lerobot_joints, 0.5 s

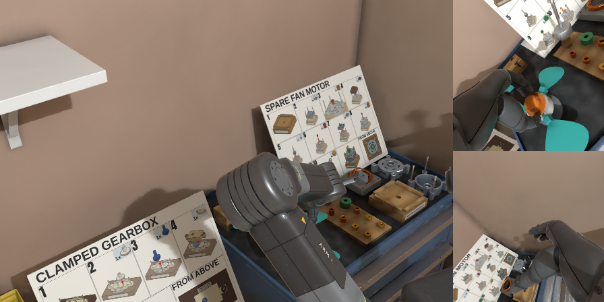R joints 21 111 49 133 -92 92 -40, 329 -308 376, 83 35 -43, 38 -92 -1, 96, tips 15 -12 123, 21 106 124, 4 106 125, -13 107 122, -28 104 102. L joints 155 26 -141 122 90 -46 86, 444 125 93, 0 0 -100, -100 0 0, 46, tips 15 -16 125, 24 -77 125, 6 -77 125, -10 -40 66, -21 -39 60. Torso joints 262. Base. Camera -369 597 886, 80 -28 -53, -35 -94 -3
{"right_j1.pos": 20.7, "right_j2.pos": 111.4, "right_j3.pos": 49.1, "right_j4.pos": 132.8, "right_j5.pos": -91.6, "right_j6.pos": 91.9, "right_j7.pos": -40.0, "right_grip.pos": 100, "right_thumb_x.pos": 14.9, "right_thumb_y.pos": -12.0, "right_thumb_z.pos": 123.1, "right_index_x.pos": 21.1, "right_index_y.pos": 105.6, "right_index_z.pos": 124.2, "right_middle_x.pos": 3.9, "right_middle_y.pos": 106.3, "right_middle_z.pos": 125.3, "right_ring_x.pos": -12.6, "right_ring_y.pos": 106.7, "right_ring_z.pos": 121.6, "right_little_x.pos": -28.2, "right_little_y.pos": 104.4, "right_little_z.pos": 102.2, "left_j1.pos": 154.9, "left_j2.pos": 26.3, "left_j3.pos": -140.6, "left_j4.pos": 122.3, "left_j5.pos": 89.7, "left_j6.pos": -45.9, "left_j7.pos": 86.2, "left_grip.pos": 48, "left_thumb_x.pos": 15.4, "left_thumb_y.pos": -16.1, "left_thumb_z.pos": 124.7, "left_index_x.pos": 24.0, "left_index_y.pos": -77.4, "left_index_z.pos": 125.4, "left_middle_x.pos": 6.5, "left_middle_y.pos": -77.4, "left_middle_z.pos": 125.3, "left_ring_x.pos": -9.5, "left_ring_y.pos": -39.9, "left_ring_z.pos": 66.2, "left_little_x.pos": -21.0, "left_little_y.pos": -39.4, "left_little_z.pos": 59.6, "t1.pos": 262.4, "forward.pos": 0.0, "left.pos": 0.0, "turn_left.pos": 0.0}

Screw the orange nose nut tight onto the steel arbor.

{"right_j1.pos": 20.8, "right_j2.pos": 111.3, "right_j3.pos": 49.1, "right_j4.pos": 132.8, "right_j5.pos": -91.6, "right_j6.pos": 91.9, "right_j7.pos": -40.0, "right_grip.pos": 100, "right_thumb_x.pos": 14.9, "right_thumb_y.pos": -12.0, "right_thumb_z.pos": 123.1, "right_index_x.pos": 21.1, "right_index_y.pos": 105.6, "right_index_z.pos": 124.3, "right_middle_x.pos": 3.9, "right_middle_y.pos": 106.3, "right_middle_z.pos": 125.3, "right_ring_x.pos": -12.6, "right_ring_y.pos": 106.7, "right_ring_z.pos": 121.6, "right_little_x.pos": -28.2, "right_little_y.pos": 104.3, "right_little_z.pos": 102.2, "left_j1.pos": 140.4, "left_j2.pos": 15.0, "left_j3.pos": -125.4, "left_j4.pos": 106.1, "left_j5.pos": 104.1, "left_j6.pos": -89.2, "left_j7.pos": 134.9, "left_grip.pos": 48, "left_thumb_x.pos": 15.3, "left_thumb_y.pos": -16.3, "left_thumb_z.pos": 124.7, "left_index_x.pos": 24.0, "left_index_y.pos": -77.5, "left_index_z.pos": 125.3, "left_middle_x.pos": 6.4, "left_middle_y.pos": -77.5, "left_middle_z.pos": 125.3, "left_ring_x.pos": -9.6, "left_ring_y.pos": -39.8, "left_ring_z.pos": 66.2, "left_little_x.pos": -20.8, "left_little_y.pos": -39.5, "left_little_z.pos": 59.5, "t1.pos": 262.7, "forward.pos": 0.0, "left.pos": 0.1, "turn_left.pos": 0.0}
